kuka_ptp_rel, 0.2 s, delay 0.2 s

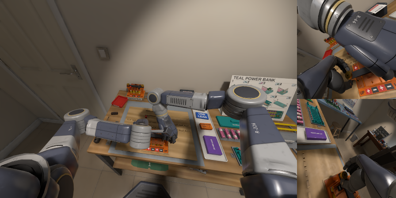R joints 6 92 -105 78 115 -107 -147, 378 -62 948, 0 0 -100, -79 -61 0, 28, tips 15 25 124, 24 68 125, 6 69 125, -10 40 66, -22 39 60. L joints 25 65 -94 124 30 -111 100, 375 65 947, 0 0 -100, -98 -21 0, 29, tips 15 -25 124, 24 -69 126, 6 -69 125, -10 -40 66, -21 -39 59. Torso joints 597. Base. Camera 115 11 1463, 72 9 -69, 13 -99 0

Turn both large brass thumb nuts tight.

R: PTP_REL {A1 -0.26, A2 -0.42, A3 -0.13, A4 -0.29, A5 -0.34, A6 0.22, A7 -0.03}
R: GRIP(18.7)
R: SET_middle({middle_x 0.0, middle_y -1.1, middle_z 0.0})
L: PTP_REL {A1 0.21, A2 1.28, A3 -1.40, A4 -0.27, A5 0.75, A6 1.40, A7 1.34}
L: GRIP(18.4)
L: SET_middle({middle_x 0.0, middle_y 1.1, middle_z 0.1})
SET_torso({t1 1.6})
